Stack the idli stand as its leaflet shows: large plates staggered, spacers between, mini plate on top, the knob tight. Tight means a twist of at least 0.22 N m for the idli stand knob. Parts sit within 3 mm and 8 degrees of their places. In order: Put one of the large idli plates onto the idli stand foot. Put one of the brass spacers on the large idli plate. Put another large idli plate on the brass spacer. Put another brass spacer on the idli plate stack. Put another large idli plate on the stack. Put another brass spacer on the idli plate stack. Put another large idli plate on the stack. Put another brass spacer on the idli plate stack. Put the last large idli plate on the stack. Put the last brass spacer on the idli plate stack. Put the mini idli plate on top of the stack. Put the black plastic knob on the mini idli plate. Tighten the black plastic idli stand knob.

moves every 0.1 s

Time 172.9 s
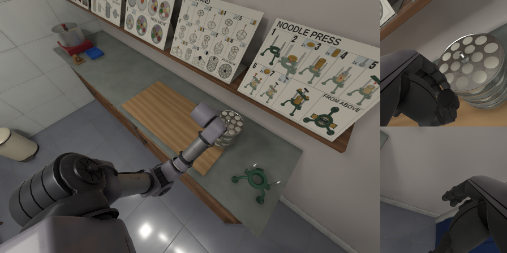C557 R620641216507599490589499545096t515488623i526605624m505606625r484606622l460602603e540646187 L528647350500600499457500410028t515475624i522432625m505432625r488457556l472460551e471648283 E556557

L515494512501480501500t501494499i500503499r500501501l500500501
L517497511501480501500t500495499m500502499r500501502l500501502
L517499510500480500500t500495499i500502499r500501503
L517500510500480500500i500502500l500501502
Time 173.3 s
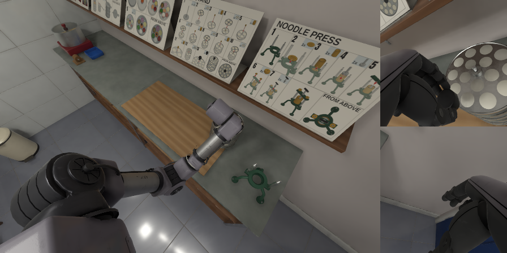C557 R620641216507599489589499545096t515488623i526605624m505606625r484606622l460602603e540646187 L534646355500600500484500401029t515475624i522431625m505432625r488458558l472460552e483643283 E556557

L517499510501480500500t501493499i500503500
L516499509501481500500t501491498i500505499m500504499
L517499509500480500500r500500498l500500499
L516499510500481500500t501493498i500504499
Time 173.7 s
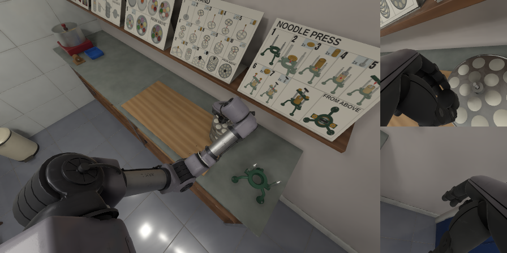C557 R620641216507599489589499545096t515488623i526605624m505606625r484606622l460602603e540646187 L541646358500600500513500401028t515475624i522431625m505432625r488458558l473461553e492637285 E556557

L515499509500482500500t500494499
L513499507501485500500
L509499505501489500500t501491498i500504499l500499499
L506500503500493500500
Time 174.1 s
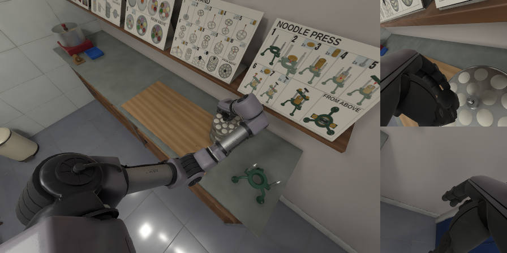C557 R620641216507599489589499545096t515488623i526605624m505606625r484606622l460602603e540646187 L546645362500600501534501406028t515475624i522432625m505432625r488458557l472461552e499630289 E556557

L502500502t501492498r500499499
hold
hold
Lt501491498i500505499
L501500500t501489498m500505498l500500499
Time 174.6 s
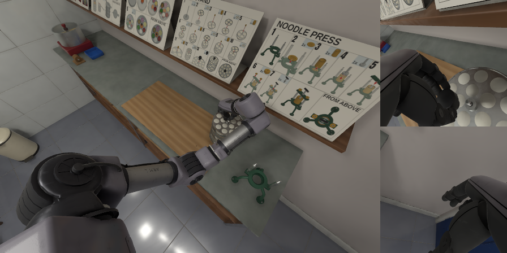C557 R620641216507599490589499545096t515488623i526605624m505606625r484606622l460602603e540646187 L547645362499600500536500407028t515475624i522431625m505432625r488457556l472460552e500629289 E556557

L503501500
L505501501
L506501501t500490498m500505499
L506501501
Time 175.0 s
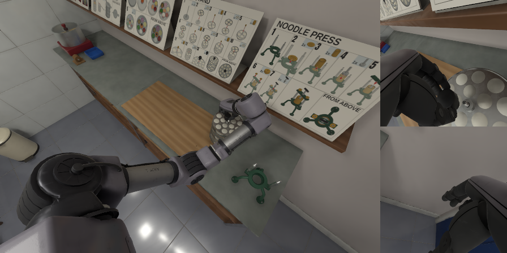C557 R620641216507599489589499545096t515488623i526605624m505606625r484606622l460602603e540646187 L548645362499600500536500407028t515475624i522431625m505432625r488457556l472460551e501628289 E556557

L505501501t500491498m500504499
L505501501t501492498i500504499
L506502501t501493499
L506502501m500504499l500500501
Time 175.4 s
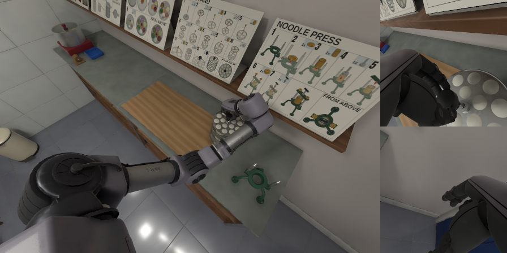C557 R620641216507599490589499545096t515488623i526605624m505606625r484606622l460602603e540646187 L551646363499600500536500407028t515475624i522431625m505432625r488457556l472460551e502627290 E556557

L505501501r500501501
L503502501t501493499m500503499
L501504501t501494499i500503500
L500506500r500500501l500501501
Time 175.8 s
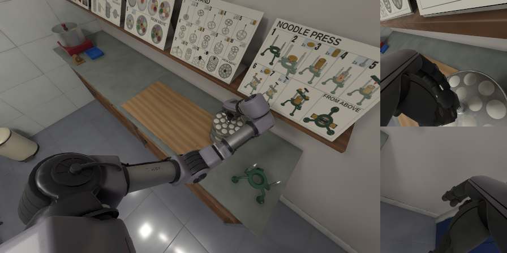C557 R620641216507599490589499545096t515488623i526605624m505606625r484606622l460602603e540646187 L552647363500600500536500407029t515475625i522432625m505432625r488458557l472460552e503626290 E556557

L500506500t501495499i500502500m500502499
L500506500t500496499r500501502l500501502
L500506500t500497499r500501502
L500506500r500501503l500501502
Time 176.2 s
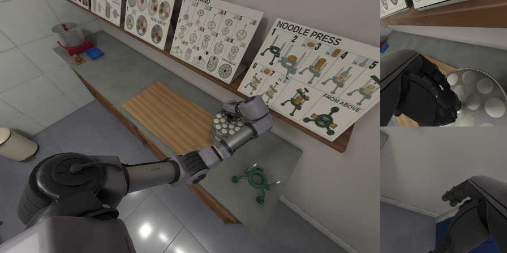C557 R620641216507599490589499545096t515488623i526605624m505606625r484606622l460602603e540646187 L552650363499600500536500407029t515476624i522431626m505432625r488459559l473461553e502627290 E556557

L500505500t500495499
L500500500t501491498i500503499m500503499r500500501l500500501
Lt501489498i500504499m500504499r500499498l500499499
Ll500499498
